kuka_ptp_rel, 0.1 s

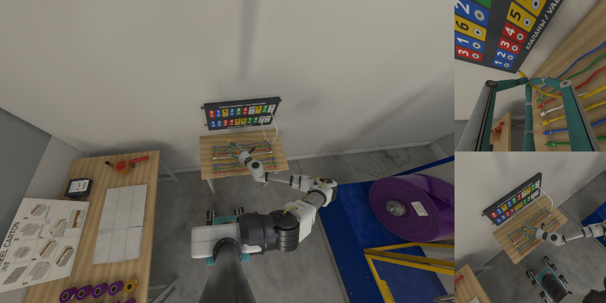R joints 43 58 -88 117 -32 -37 -79, 586 -89 147, 82 42 -39, -40 -8 -91, 4, tips 0 -12 200, 6 0 196, -7 0 196. Torso joints 433. Base. Camera 44 -15 1137, 44 -3 -89, -9 -100 0

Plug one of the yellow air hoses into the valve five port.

PTP_REL {A1 2.65, A2 -0.19, A3 -1.34, A4 2.56, A5 5.97, A6 -5.37, A7 -3.70}
GRIP(10.0)
